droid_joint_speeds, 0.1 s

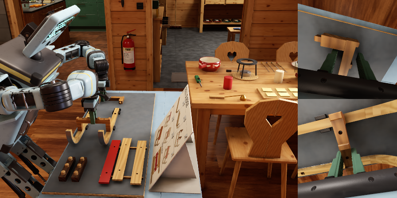R joints 138 29 -103 120 -79 79 -91, 405 -87 90, 0 0 -100, -1 -100 0, 19. L joints 121 73 -98 134 86 -85 60, 370 308 26, -1 0 -100, 1 100 0, 44. Torso joints 358. Base. Camera 746 -1314 777, -5 91 -42, 100 5 -1

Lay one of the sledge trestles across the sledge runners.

[0.03, 0.00, 0.03, -0.01, 0.04, 0.03, -0.01, 1.00, 0.00, 0.00, 0.00, 0.00, 0.00, 0.00, 0.00, 0.60, 0.000, 0.000, 0.000, 0.00]
